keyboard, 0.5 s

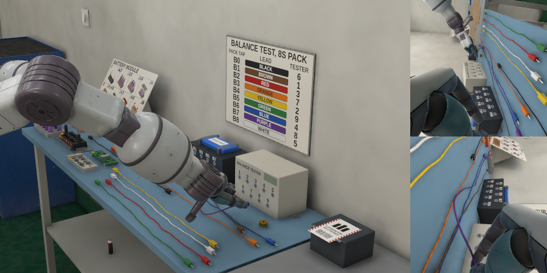R 98 701 1463, 73 60 33, -37 -7 93, 0, tips 20 44 153, 25 70 155, 9 56 79. L -330 599 1879, 69 61 39, -55 9 83, 5, tips 21 -40 153, 24 -76 155, 8 -55 93. Base. Camera 763, 0 32 95, 100 0 0

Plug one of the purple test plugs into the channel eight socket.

R> d15 f17 w32 q10 thumb 0 -10 3 index -2 10 4 middle 0 0 -1 L> x1
